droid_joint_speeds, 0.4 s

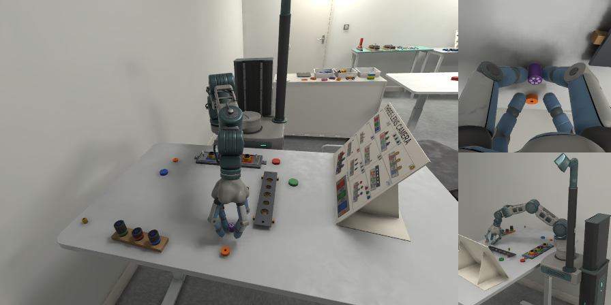R joints 47 -68 48 66 9 45 -36, 733 53 29, 36 2 -93, 60 76 25, 39, tips 0 -26 158, 26 0 160, 0 32 158, -32 0 158. Torso joints 580. Base. Camera 1165 189 568, -82 -23 -52, -23 97 -7

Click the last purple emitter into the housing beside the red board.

[-0.05, 0.06, -0.13, -0.04, 0.03, 0.17, -0.04, 0.69, 0.000, -0.021, 0.000, 0.021, 0.000, -0.006, 0.000, -0.001, 0.000, 0.001, 0.000, 0.000, 0.000, 0.000, 0.000, 0.000]
